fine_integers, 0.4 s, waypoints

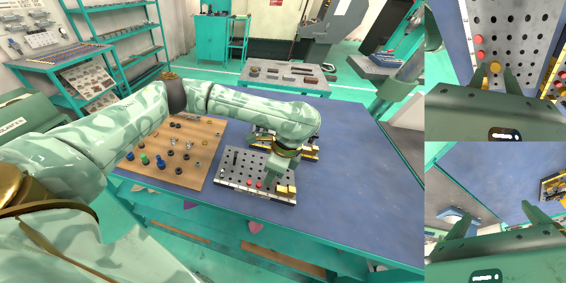R 533 -305 1059, 48 0 -87, 0 100 1, 110. L 474 32 913, 0 0 -100, 100 0 0, 40. Base. Camera 156 43 1324, 59 38 -71, 54 -84 0
53309,-30517,105906,37,26361,76,11000,47385,3219,91263,22160,22249,17,3959,0,0,0

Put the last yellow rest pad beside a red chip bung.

53288,-30495,105927,35,26359,71,11000,45249,9163,97871,22168,22258,23,3959,-15,-5,0
